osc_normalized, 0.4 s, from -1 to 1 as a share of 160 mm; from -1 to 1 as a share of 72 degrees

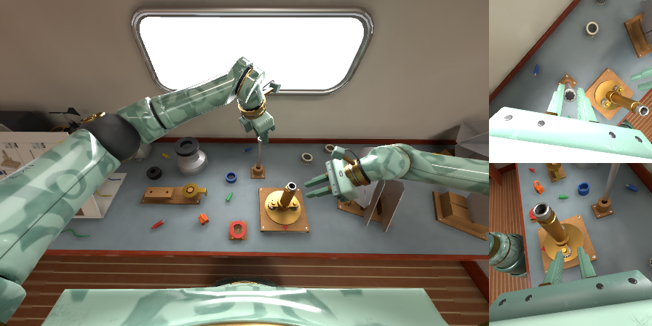R 387 -204 120, 7 64 -76, 99 -12 0, 27. L 533 -59 202, 16 -27 -95, -88 -48 -1, 23. Base. Head 0 52. Camera 139 -1 571, 62 0 -79, 0 -100 0

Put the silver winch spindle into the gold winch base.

[0.530, -0.037, 0.104, -0.027, 0.006, -0.220, 0.52, -0.207, -0.067, 0.282, 0.001, 0.000, -0.029, 1.00, 0.000, 0.000, 0.000, 0.000, 0.000]
